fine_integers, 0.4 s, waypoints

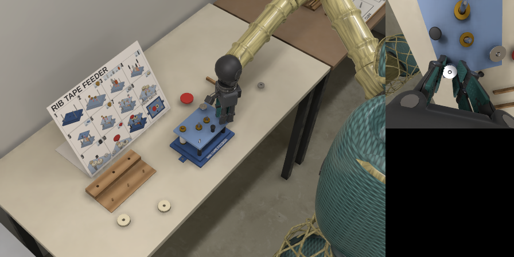R 582 -97 117, 0 0 -100, 71 -70 0, 24. Base. Camera 154 985 1486, 28 -56 -78, -89 -46 0
58174,-9742,11659,-28936,-12140,-19,2397,0,0,0

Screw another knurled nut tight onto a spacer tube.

58127,-9727,11724,-31362,-1036,-38,1431,-11,9,6
